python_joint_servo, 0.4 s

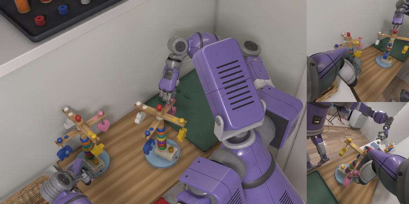R joints 114 51 -75 100 123 -83 -52, 435 -129 262, 0 0 -100, -23 97 0, 12, tips 15 29 124, 15 68 125, 6 43 74, -10 40 66. L joints 95 86 -60 98 126 -73 -9, 422 323 267, -25 -43 -87, -87 50 0, 0, tips 21 -44 81, 18 -47 124, 6 -44 74, -10 -40 66. Torso joints 460. Base. Camera -219 680 1344, 47 -50 -72, -77 -63 -6
right.servo_j([1.989, 0.897, -1.313, 1.753, 2.147, -1.440, -0.902])
right.gripper.move(0.012)
right.move_thumb(0.015, 0.029, 0.124)
right.move_index(0.015, 0.068, 0.125)
right.move_middle(0.006, 0.043, 0.074)
right.move_ring(-0.010, 0.040, 0.066)
left.servo_j([1.665, 1.496, -1.053, 1.717, 2.207, -1.275, -0.152])
left.gripper.move(0.000)
left.move_thumb(0.021, -0.044, 0.081)
left.move_index(0.018, -0.047, 0.124)
left.move_middle(0.006, -0.044, 0.074)
left.move_ring(-0.010, -0.040, 0.066)
torso.move(0.460)
base.move(0.000, 0.000, 0.000)

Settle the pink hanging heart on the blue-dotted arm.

right.servo_j([1.989, 0.897, -1.314, 1.753, 2.145, -1.440, -0.903])
right.gripper.move(0.003)
right.move_thumb(0.015, 0.035, 0.124)
right.move_index(0.015, 0.062, 0.125)
left.move_index(0.017, -0.048, 0.124)
